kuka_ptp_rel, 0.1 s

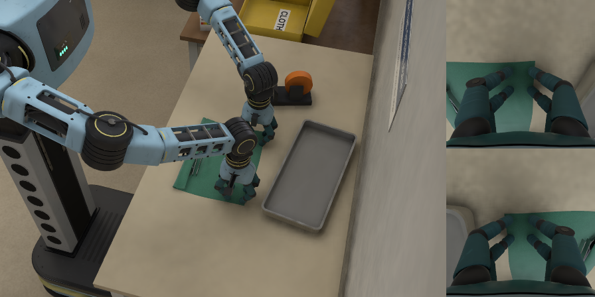R joints 76 14 -102 55 -93 69 44, 560 -97 15, 0 0 -100, -100 1 0, 22, tips 18 -19 131, 19 19 131, -19 19 131, -19 -19 131. L joints 74 15 -98 56 -97 71 43, 562 104 15, 0 0 -100, 100 -1 0, 22, tips 19 19 131, 19 -19 131, -19 -19 131, -19 19 131. Torso joints 809. Base. Camera 750 -859 1145, -18 61 -77, 96 28 0

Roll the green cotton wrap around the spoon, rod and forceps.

R: PTP_REL {A1 -0.05, A2 -0.14, A3 0.04, A4 -0.33, A5 0.07, A6 0.03, A7 -0.20}
R: GRIP(22.4)
L: PTP_REL {A1 -0.03, A2 -0.16, A3 0.03, A4 -0.33, A5 0.06, A6 0.02, A7 -0.19}
L: GRIP(23.0)
